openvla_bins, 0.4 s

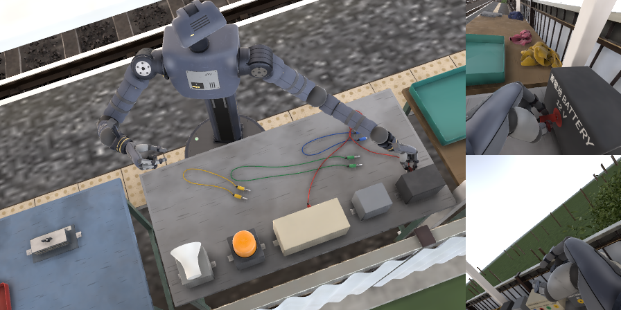R -246 0 1612, 100 -5 6, 8 81 -58, 13, tips 15 27 125, 15 66 125, 6 44 74, -10 40 66, -22 39 60. L 764 61 1965, 29 89 36, -94 33 -6, 2, tips 15 -35 124, 16 -58 126, 7 -45 63, -10 -43 57, -22 -41 51. Base. Camera 1930, -9 -40 -91

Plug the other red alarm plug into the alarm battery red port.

128 128 128 128 128 128 34 128 128 128 128 128 128 128 128 128 128 128 128 128 128 128 129 133 126 128 128 128 0 128 128 128 128 128 128 128 128 127 128 128 127 128 127 128 128 128 128
